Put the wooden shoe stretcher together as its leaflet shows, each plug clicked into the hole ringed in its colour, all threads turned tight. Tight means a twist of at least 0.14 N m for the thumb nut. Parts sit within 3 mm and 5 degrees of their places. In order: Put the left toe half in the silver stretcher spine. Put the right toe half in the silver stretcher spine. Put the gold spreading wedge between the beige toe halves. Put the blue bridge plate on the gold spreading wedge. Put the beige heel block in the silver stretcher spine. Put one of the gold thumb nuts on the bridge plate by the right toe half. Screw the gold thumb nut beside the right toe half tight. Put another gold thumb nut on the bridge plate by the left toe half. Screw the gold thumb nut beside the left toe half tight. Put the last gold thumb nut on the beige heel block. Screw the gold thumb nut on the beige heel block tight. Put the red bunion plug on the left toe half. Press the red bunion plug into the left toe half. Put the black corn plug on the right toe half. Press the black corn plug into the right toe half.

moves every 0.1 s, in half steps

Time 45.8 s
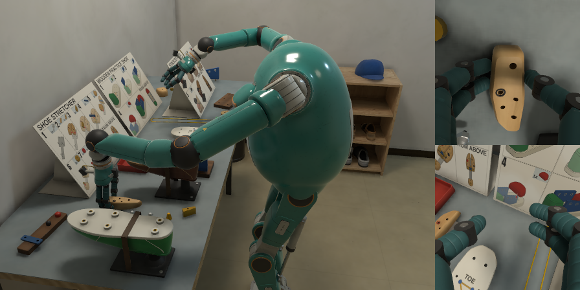C528 R444654676427563475467499594047t500467645i512532647m488532646e553615727 L409702532501600508520492598034t500526646i512476646m488474647e477638497

Lm500518494
Lt500478492i500517495m500520494
hold
L500498500
L500492500
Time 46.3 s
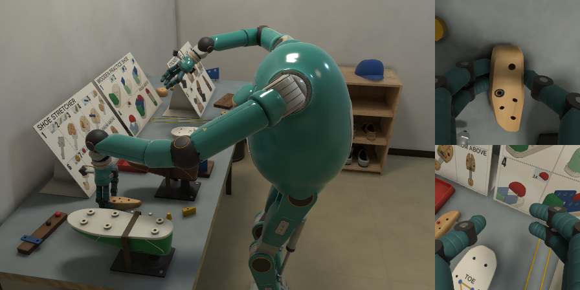C528 R444654676427563475467499594047t500467645i512532647m488532646e553615727 L409702532501600508520492598032t500524645i512476646m488474646e477638497

L500484500
L500476500
L500472500
L500470500
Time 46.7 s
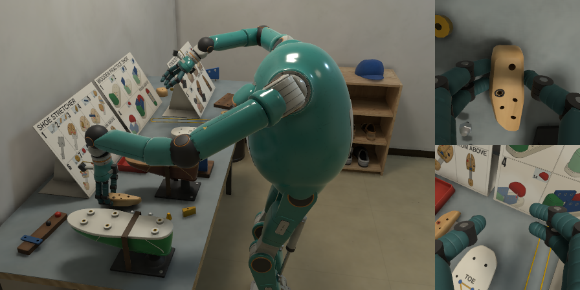C528 R444654676427563475467499594047t500467645i512532647m488532646e553615727 L409697532501600508520492598032t500524645i512476646m488474646e476636496

L500476500500500498500
hold
hold
hold
